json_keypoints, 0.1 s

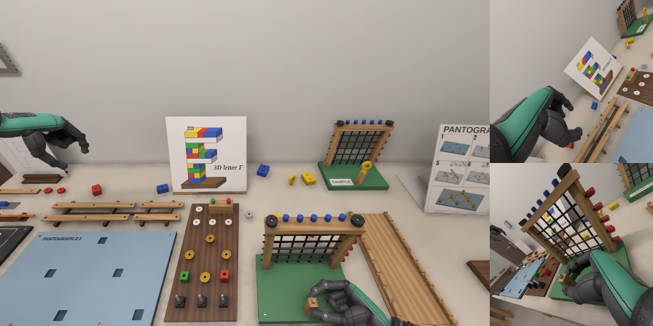R 271 -155 825, -2 97 -26, 100 1 -4, 13, tips 17 32 125, 25 60 125, 7 60 125, -10 43 56, -22 42 51. L 498 399 1061, 13 -6 -99, -89 43 -14, 23, tips 16 -20 124, 15 -73 126, 6 -43 74, -10 -40 66, -21 -39 60. Base. Head 0 35. Camera 122 0 1354, 77 0 -64, 0 -100 0
{"right": {"points": [274.0, -270.7, 856.2, 254.6, -155.0, 825.8, 287.7, -154.5, 824.6], "thumb": [16.7, 31.8, 124.5], "index": [24.5, 59.5, 125.3], "middle": [6.6, 60.3, 125.1], "ring": [-10.3, 43.2, 56.1], "little": [-21.9, 41.7, 51.3]}, "left": {"points": [482.0, 406.0, 1179.9, 478.6, 408.2, 1058.0, 517.0, 389.6, 1064.3], "thumb": [15.6, -20.1, 124.1], "index": [15.3, -73.2, 125.7], "middle": [6.2, -43.2, 73.9], "ring": [-10.1, -39.7, 66.4], "little": [-21.5, -39.3, 59.7]}, "base": [0.0, 0.0, 0.000], "head": [0.002, 0.616]}

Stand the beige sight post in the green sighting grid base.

{"right": {"points": [274.1, -272.1, 855.1, 260.9, -156.4, 824.3, 281.4, -156.1, 823.5], "thumb": [16.2, 39.8, 122.5], "index": [23.0, 55.6, 124.3], "middle": [6.1, 56.8, 123.6], "ring": [-10.7, 42.8, 55.5], "little": [-21.3, 41.3, 51.7]}, "left": {"points": [482.5, 405.9, 1179.6, 479.2, 408.1, 1057.8, 517.4, 389.5, 1064.0], "thumb": [15.7, -19.7, 124.2], "index": [15.3, -72.9, 125.7], "middle": [6.2, -43.5, 73.8], "little": [-21.3, -39.3, 59.8]}}
